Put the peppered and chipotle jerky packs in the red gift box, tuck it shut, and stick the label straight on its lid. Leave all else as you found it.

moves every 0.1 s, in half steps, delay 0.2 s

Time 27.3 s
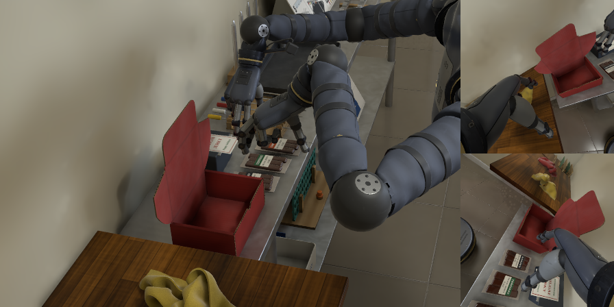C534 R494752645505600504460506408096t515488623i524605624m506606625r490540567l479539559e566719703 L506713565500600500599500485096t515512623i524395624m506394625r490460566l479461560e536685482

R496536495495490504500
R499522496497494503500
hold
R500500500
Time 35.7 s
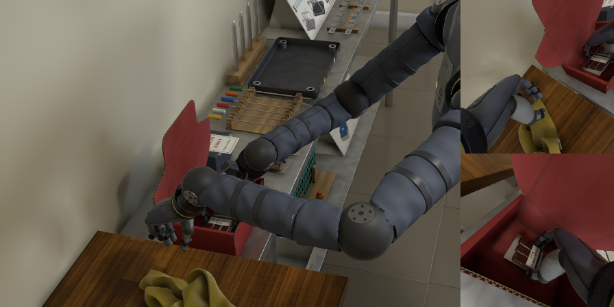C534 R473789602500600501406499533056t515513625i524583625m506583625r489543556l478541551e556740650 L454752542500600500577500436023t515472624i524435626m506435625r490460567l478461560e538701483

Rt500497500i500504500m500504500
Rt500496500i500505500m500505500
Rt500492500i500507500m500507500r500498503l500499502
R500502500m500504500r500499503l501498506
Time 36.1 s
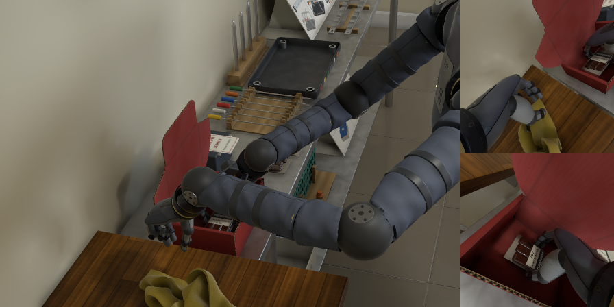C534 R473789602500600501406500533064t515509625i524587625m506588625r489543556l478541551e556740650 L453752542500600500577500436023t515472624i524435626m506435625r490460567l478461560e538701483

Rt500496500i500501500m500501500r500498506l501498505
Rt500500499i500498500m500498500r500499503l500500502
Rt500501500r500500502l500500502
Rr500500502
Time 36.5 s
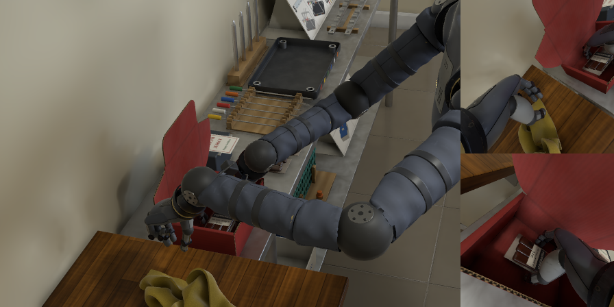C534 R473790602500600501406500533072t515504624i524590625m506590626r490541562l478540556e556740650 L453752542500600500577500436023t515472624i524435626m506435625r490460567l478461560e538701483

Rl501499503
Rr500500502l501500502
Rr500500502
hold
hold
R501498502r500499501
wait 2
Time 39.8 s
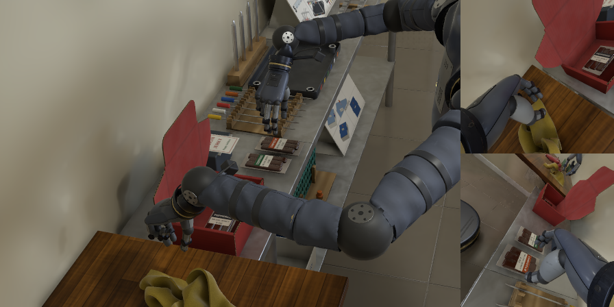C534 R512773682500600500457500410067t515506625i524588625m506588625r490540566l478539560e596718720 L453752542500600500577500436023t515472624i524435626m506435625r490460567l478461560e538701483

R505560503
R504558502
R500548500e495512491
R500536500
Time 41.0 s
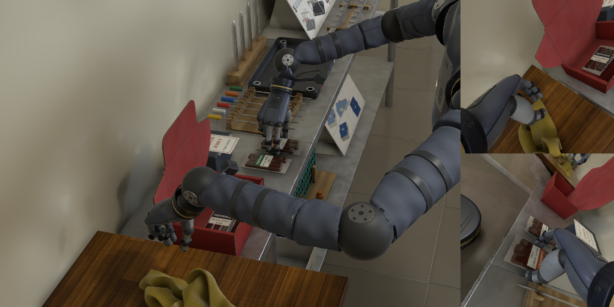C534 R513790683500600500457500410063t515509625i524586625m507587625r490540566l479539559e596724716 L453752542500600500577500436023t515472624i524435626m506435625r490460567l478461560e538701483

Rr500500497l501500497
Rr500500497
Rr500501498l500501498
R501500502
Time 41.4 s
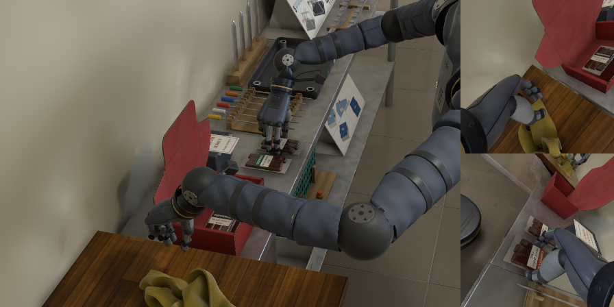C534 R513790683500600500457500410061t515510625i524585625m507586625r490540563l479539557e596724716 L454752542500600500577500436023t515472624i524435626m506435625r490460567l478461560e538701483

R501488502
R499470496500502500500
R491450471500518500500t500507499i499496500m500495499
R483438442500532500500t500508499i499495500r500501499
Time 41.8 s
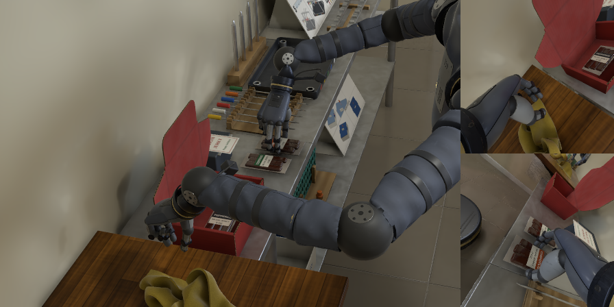C534 R513787683500600500457500410058t515512625i524584625m507585625r490541561l478540555e596723717 L453752542500600500577500436023t515472624i524435626m506435625r490460567l478461560e538701483

R472440419500542500500t500509499i500494500m500494499r500501498l500501499
R465448407500548500500t500511499i500494500m500493499l500501498
R461460403499550498500t500513499i500494500r500501498
R458466402499552498500t500514498i499493499m499493499r499501498l500500498
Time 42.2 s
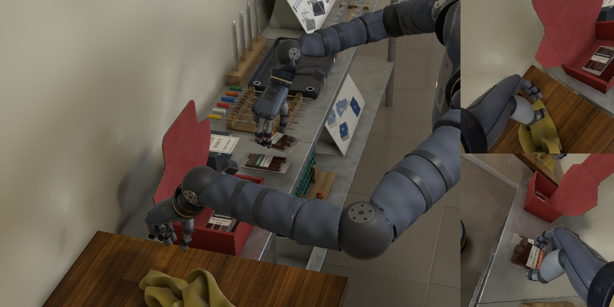C534 R507775667500600501432501427056t515512624i524582626m507584625r490542560l478541554e593721717 L454752542500600500577500436023t515472624i524435626m506435625r490460567l478461560e538701483

R457472404500552500500t501515498m499492499r499501498
R455474405500552503500
R454476403500552503500i500493500m500492499r500500498l501501499
R453482402500554500500
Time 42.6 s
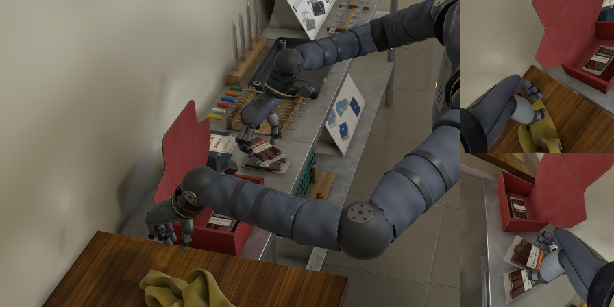C534 R497769645500600500409500458056t515512624i523582625m506584625r490543557l478541552e580729706 L453752542500600500577500436023t515472624i524435626m506435625r490460567l478461560e538701483

R451486403500554500500
R451488403500552500500
R448494403502550499500
R445498402502548499500
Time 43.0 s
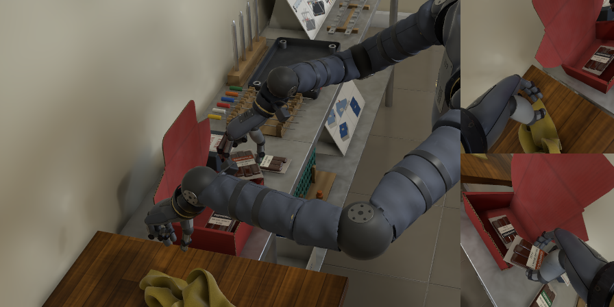C534 R486765624500600500400500497056t515512624i524582626m506584625r490543556l478542551e564736683 L453752542500600500577500436023t515472624i524435626m506435625r490460567l478461560e538701483

R446506410501544502500e443484378
R452512423501536502500
R473510458501522502500
R493504488
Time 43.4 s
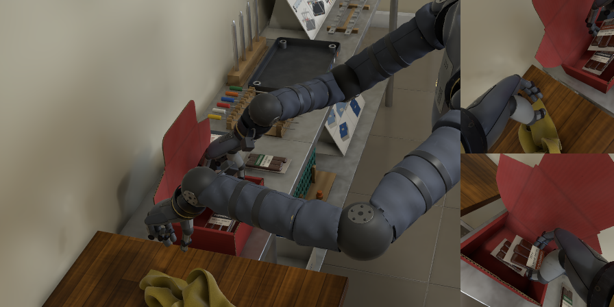C534 R474766604500600500405500530056t515512624i524582626m506584625r490543556l478542551e551733657 L453752542500600500577500436023t515472624i524435626m506435625r490460567l478461560e538701483

Rt499515498
hold
R501502502
hold
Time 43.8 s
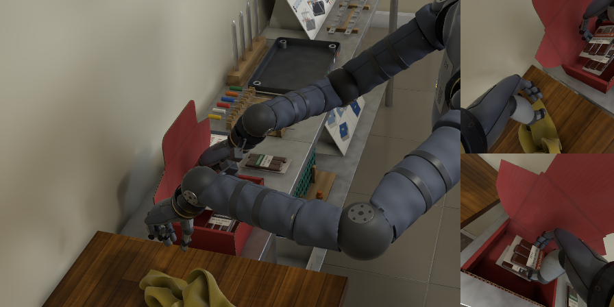C534 R473766603499600500406499533056t515512624i524582626m506584625r490543556l478542551e550733654 L454752543500600500577500436023t515472624i524435626m506435625r490460567l478461560e538701483

R500502500
R500502500
hold
Rt502515498
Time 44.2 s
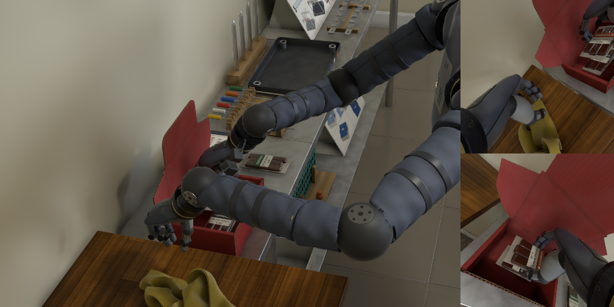C534 R473767602500600500406499533056t514512624i524582626m506584625r490543556l478542551e550733654 L453752542500600500577500436023t515472624i524435626m506435625r490460567l478461560e538701483

hold
hold
R501532502
R501564502
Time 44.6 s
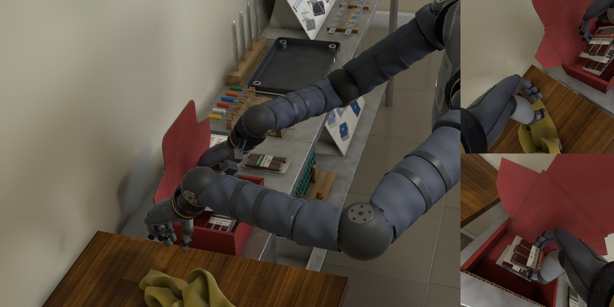C534 R473767602500600500406499533056t515512624i524582626m506584625r490543556l478542551e550733654 L453752542500600500577500436023t515472624i524435626m506435625r490460567l478461560e538701483

R503572500
R502564499500500500500
R502548499
R500530500
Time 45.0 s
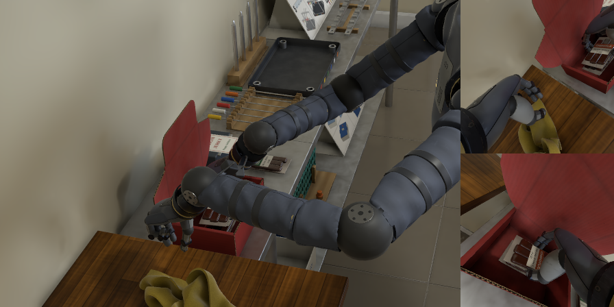C534 R473781602500600500406500533056t515512624i524582626m506584625r490543556l478542551e554738652 L453752542500600500577500436023t515472624i524435626m506435625r490460567l478461560e538701483

R501516502
R501508502t500511499i499494499m500494499
R501508502t500504500i500498500m500498500
Rt500499500i500501500m500501500
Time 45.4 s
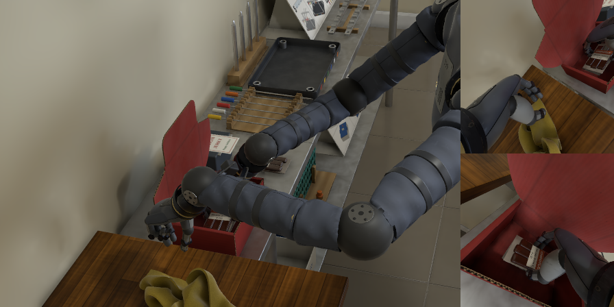C534 R473785602499600500406499533056t515512624i524582626m506583625r490543556l478542551e555739651 L454752542500600500577500436023t515472624i524435626m506435625r490460567l478461560e538701483

R501508502t500498500i500503500m500503500
Rt500497500i500504500m500504500
Rt500496500i500505500m500505500
Rt500493500i500506500m500506500r500499502l500499501
Rt500493500i500505500m500505500r500498506l501498505
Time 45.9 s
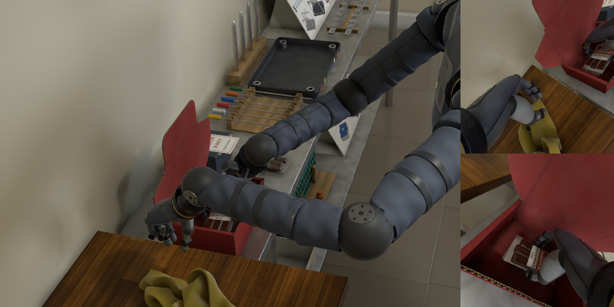C534 R473786602499600500406499533063t515509624i524586625m506587625r490543556l478542551e555739651 L454752542500600500577500436023t515472624i524435626m506435625r490460567l478461560e538701483

Rt500497500i500501500m500501500r500499504l500499504
Rm500498500r500499503l500499503
Rr500500502l500500502
Rt500501500
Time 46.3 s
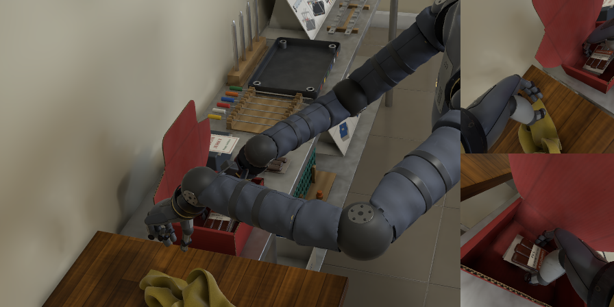C534 R473786602500600500406500533073t515503624i524590625m506592625r490541561l478540555e555739651 L453752542500600500577500436023t515472624i524435626m506435625r490460567l478461560e538701483

Rr500500502l500500502
Rr500500502l500500502
Rr500500502
Rr500500502
Rl501500501
R500498500
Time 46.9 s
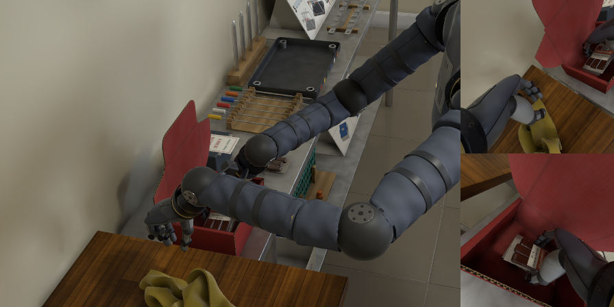C534 R473786603500600500406500533071t515504624i524590625m506590625r490541565l479540559e555739651 L453752542500600500577500436023t515472624i524435626m506435625r490460567l478461560e538701483

Rr500499501l501499501
R500498500
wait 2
R500470500 L527508532510504490500
R500438500t500505500i500496500m500496500e485482513 L555520566519508479500
R501416502501500504500i500498500m500498500e481476515 L567526582525510474500
R501404502503500510500t500509500i500496500m500496500r500501498l500500498e483476514 L570528585525510471500
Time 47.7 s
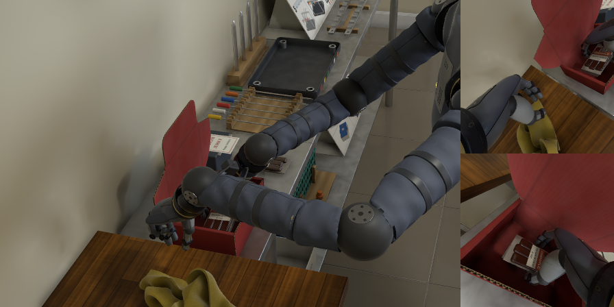C534 R473781602500600500406500533071t515504624i524590625m506590625r490540566l479539560e553737653 L458754547505600505576499435023t515472624i524435626m506435625r490460567l478461560e538703484

R498392501506500516500t500505500i500495500m500495500r500501500l500501500e480474511 L571532586525510471500
R497386503508500519500t500508500i500491500m500491500l500500501e478470511 L569538583525510474500
R495384504509500521500t500504500i500489500m500489500r500500501l500500501e475464508 L559546571518508480500
R493386504508500522500t500507500i500492500m500493500e475462505 L545546554511504488500
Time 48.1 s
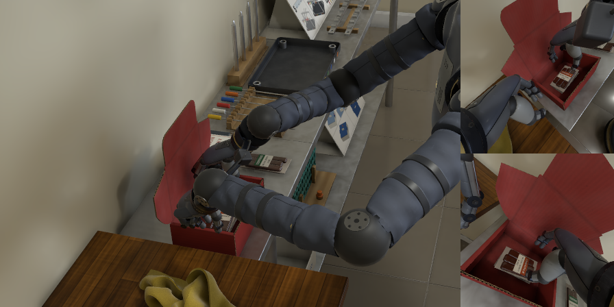C534 R472759603490599503406489533057t515512624i524584625m506584625r490541565l479539559e549731656 L474760567527594522570497429023t515472624i524435626m506435625r490460567l478461560e538710488

R487386506509500524500t500510500i500490500m500490500e474458503 L525528531
R481388505509500524500t500510500i500495500e474454503
R471390509508500525500t500509500i500495500m500495500e474450500
R461400512508500522500t500503500i500495500m500495500e477450501
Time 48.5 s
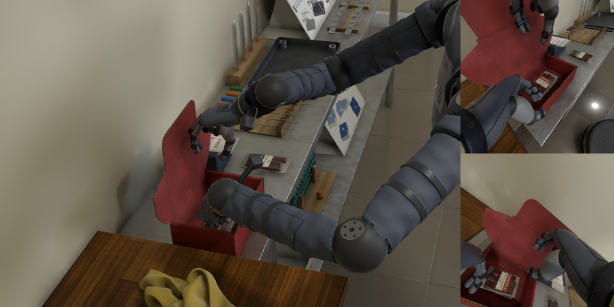C534 R469733605473596510410471532036t515521624i524572626m506572625r490541566l479539560e544722657 L482768577535590528568497427023t515472624i524435626m506435625r490460567l478461560e538714490

R446426516506500516500t500503500e480454498
R440454516502500509500t500503499l500500499 L500502500
R461478512t500501500l501500500
Rt500504499i500497499m500498499r500500499l500500499
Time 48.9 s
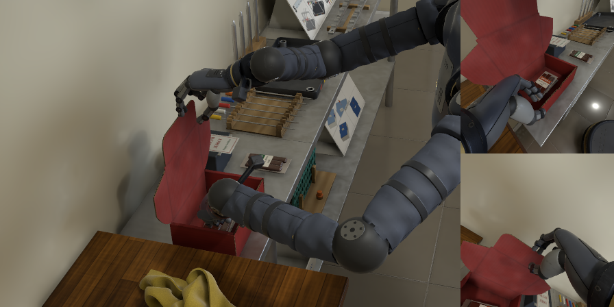C534 R459714607460590515415457530024t515527624i524566626m506566625r490541566l479539560e539712656 L482768576534590528568497427023t515472624i524435626m506435625r490460567l478461560e538714490

Rt500499500i500500499m500500501r500499500l500500501
Ri500501500m500501500
R500504500t500498501 L500504500
R500528500501500502500 L504528499
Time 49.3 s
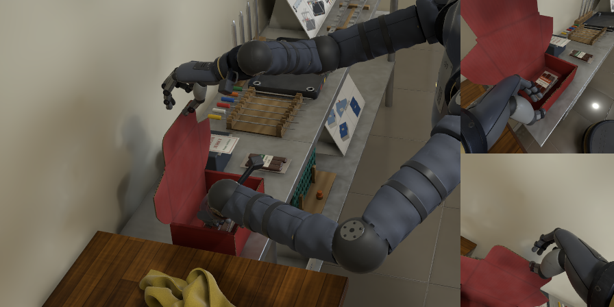C534 R456712608459590515415457530021t515529624i524564625m506565625r490540566l478539560e539711656 L482768576534590528568497427023t515472624i524435626m506435625r490460567l478461560e538714490

R500550500t500503500i500497500m500496500r500501500l500500499 L507550496
R500544500500500503500t500505500i500495500 L506538498
R500526500t500505500m500496500 L502512499
R502512499t500504500i500495500m500495500
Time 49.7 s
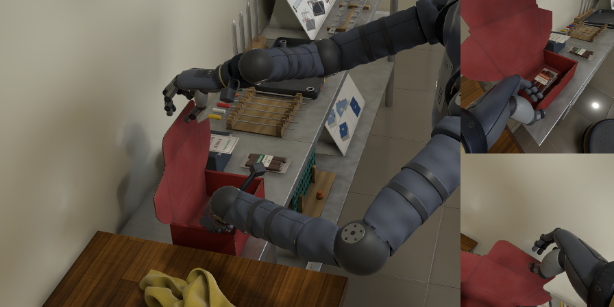C534 R456719608458590515415456530021t515529624i524565625m506564625r490540566l478539560e541716657 L483775576535590528568497426023t515472624i524435626m506435625r490460567l478461560e539718491

Rt500504500i500495500
R500500500t500504500i500495500m500495500
Rt500504500i500495500m500495500
Rt500504500i500495500m500495500
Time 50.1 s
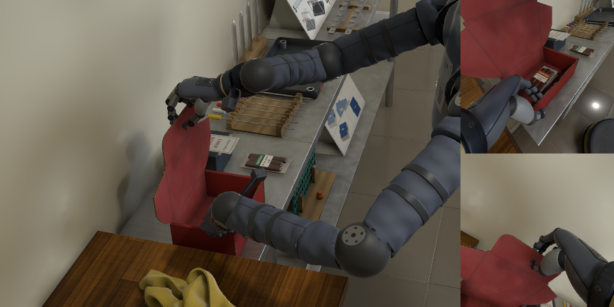C534 R456722608457589515416455530009t515534624i524558625m506559625r490540566l478539559e541717657 L483775576535590528568497427023t515472624i524435626m506435625r490460567l478461560e539718491

Rt500505500i500494500m500495500
Rt500501500i500496500m500497500
Rt500507497i499497498m500498498r500500499
Rt501513495i498494497m499496497r500500497l501500497
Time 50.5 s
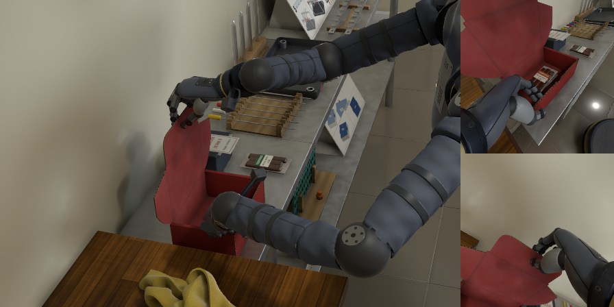C534 R455721608458589515416455530002t515537625i524554626m506554626r490540566l478539559e541717657 L483775576534590528568497427023t515472624i524435626m506435625r490460567l478461560e539718491

R507502499501500502500t502518493i498493496m499494496
R525502492504500507500r500500497
R537502488505500512500i498492497m500493497r500500497l501501498
R541504487504500515500l501501498e509516511
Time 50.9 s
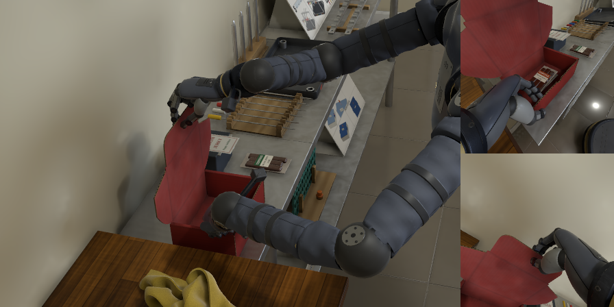C534 R457722608457589516416454529000t515539624i524553625m506554625r490540563l479539557e542718657 L483775576535590528568497427023t515472624i524435626m506435625r490460567l478461560e539718490

R541510487507500518500r500500497l501501498
R543516486510500528500r500500497l500500498
R544522484512500534500
R545530486512500534500r500501497l500500498
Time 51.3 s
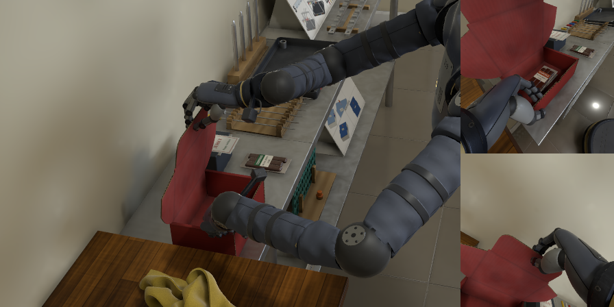C534 R465723605445581520423442527000t515540624i524553625m507553625r490540560l479540554e545723660 L483775576535590528568497427023t515472624i524435626m506435625r490460567l478461560e539718490

R539540488513500538500
R531550490516500541500e519528508
R523558494516500544500t501513495i497490496m499491496r499501499l500501499e517526502 L498502501i500500499
R512566498516502544500t501510496m499490495e518528493
